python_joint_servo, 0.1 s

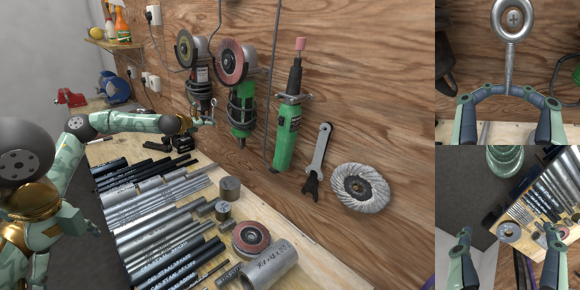R joints 150 6 -99 56 137 -115 -33, 358 8 307, 0 0 -100, 0 100 0, 83, tips 0 -50 96, 0 49 97. L joints 4 130 -12 82 -132 31 -3, 449 582 274, 69 71 -15, 71 -70 -2, 2, tips 0 7 83, 0 -6 85. Torso joints 279. Camera 578 -135 586, -14 86 -50, 99 15 -1
right.servo_j([2.619, 0.098, -1.727, 0.981, 2.396, -2.008, -0.568])
right.gripper.move(0.083)
right.move_thumb(0.000, -0.050, 0.096)
right.move_index(0.000, 0.049, 0.097)
left.servo_j([0.077, 2.273, -0.205, 1.426, -2.298, 0.548, -0.051])
left.gripper.move(0.002)
left.move_thumb(0.000, 0.007, 0.083)
left.move_index(0.000, -0.006, 0.085)
torso.move(0.279)

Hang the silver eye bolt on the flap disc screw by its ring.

left.servo_j([0.029, 2.271, -0.183, 1.374, -2.282, 0.522, -0.063])
left.gripper.move(0.000)
left.move_thumb(0.000, -0.002, 0.077)
left.move_index(0.000, 0.010, 0.072)
